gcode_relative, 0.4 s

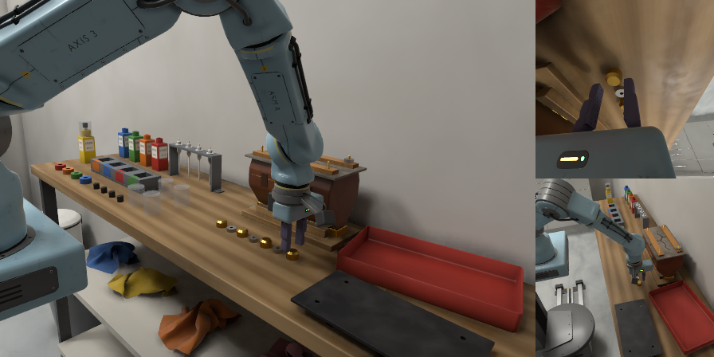R 486 -261 34, 0 0 -100, -100 1 0, 32. Base. Camera -27 -654 350, 72 63 -28, 67 -74 5

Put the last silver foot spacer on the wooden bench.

G91 G1 X0.7 Y5.8 Z89.5 A-0.1 B-0.1 C-19.8 S31.7
